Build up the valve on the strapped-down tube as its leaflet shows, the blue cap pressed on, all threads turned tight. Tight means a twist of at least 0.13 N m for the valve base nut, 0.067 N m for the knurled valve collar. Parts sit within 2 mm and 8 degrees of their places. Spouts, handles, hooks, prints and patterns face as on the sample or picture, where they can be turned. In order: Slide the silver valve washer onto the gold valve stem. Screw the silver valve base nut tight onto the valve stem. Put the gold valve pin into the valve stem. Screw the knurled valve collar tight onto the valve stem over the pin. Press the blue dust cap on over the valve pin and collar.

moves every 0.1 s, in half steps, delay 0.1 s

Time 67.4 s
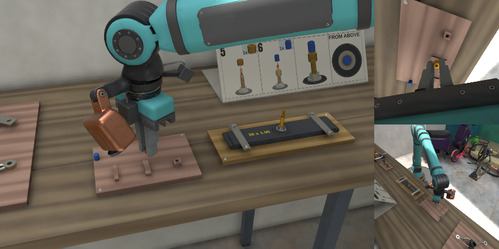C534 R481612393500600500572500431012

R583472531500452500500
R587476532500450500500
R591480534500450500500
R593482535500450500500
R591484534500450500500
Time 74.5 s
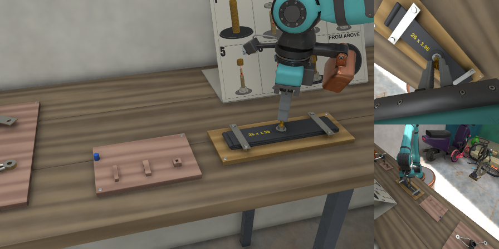C534 R549611419500600500530500596012

hold
hold
R501500499500500500510
R501500499500500500507
hold
hold
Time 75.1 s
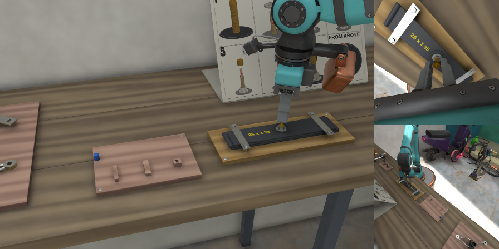C534 R549611419500600500530500595019

R503496500500488500500
R501496501500464500500
R501496501500434500500
R501498499500402500500
R501498499500380500500
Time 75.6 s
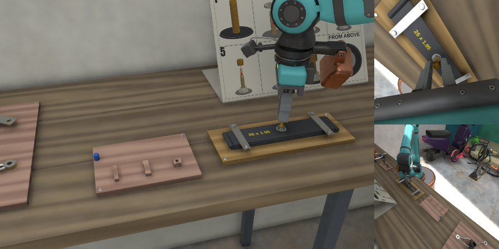C534 R549611419500600500508500600019

R501498499500368500500
R501498499500362500500
R501498499501362501500
R501498499501360501500
R503498500501362501500
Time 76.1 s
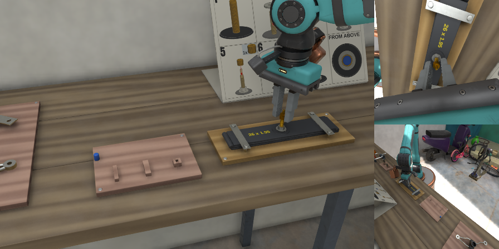C534 R549611419500600500425500566019

R503498500500362500500
R503498500500362500500
R501496499500360500500
R501496499500360500500
R501496499499360501500
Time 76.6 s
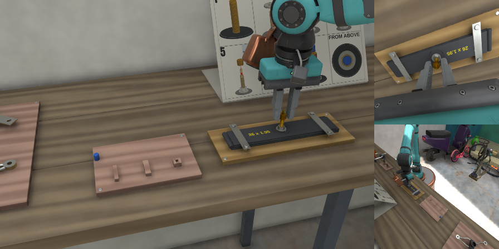C534 R549611419500600500403500475019

R501498499499362501500
R503498500499362501500
R503498500500362500500
R503498500500362500500
R501498499500360500500
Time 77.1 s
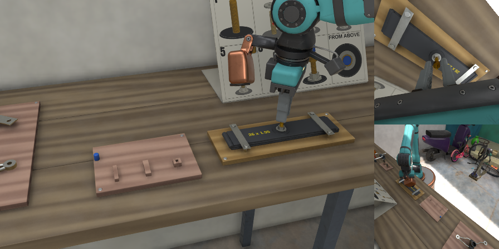C534 R549611419500600500466500406019

R501498499500360500500
R501498499500360500500
R501498499500362500500
R501498499500362500500
R503498500500362500500
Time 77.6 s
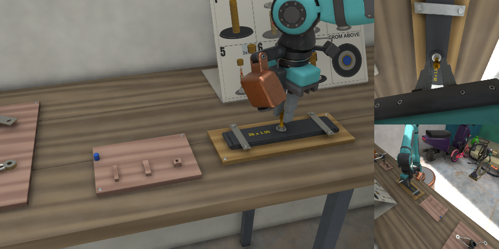C534 R549611419500600501559500419019

R503496500499362499500
R503496500499362499500
R501498499499360499500
R501498499500372500500
R501498499500390500500
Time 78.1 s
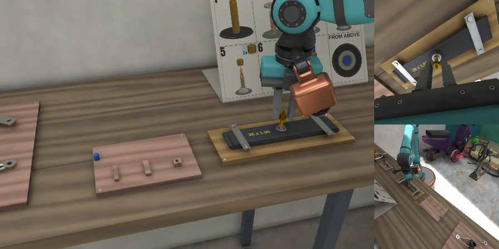C534 R549611419500600500600500503019

R501498499500420500500
R501498499500454500500
hold
hold
hold
